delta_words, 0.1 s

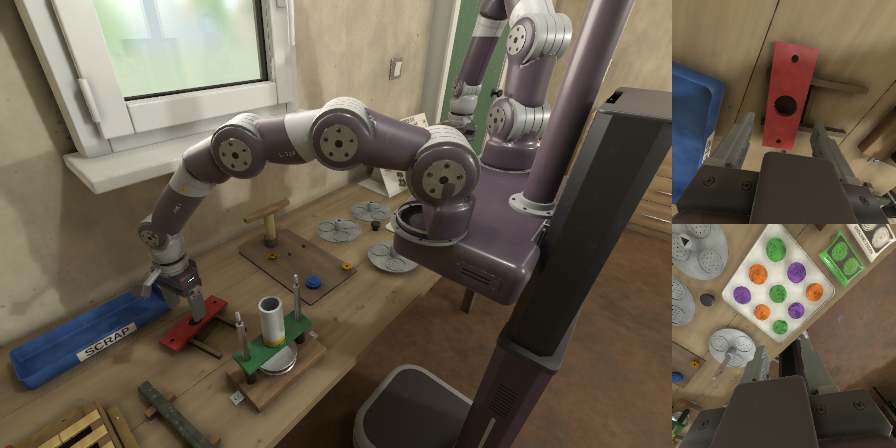R 371 393 996, 0 100 0, 98 0 19, 42. L -348 589 556, 0 100 0, 89 0 -46, 74. Base. Camera 666, 1 53 85, 100 -1 0

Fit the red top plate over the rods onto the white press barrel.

R right 0 L down 4 near 1 tipaway 0 B500500500
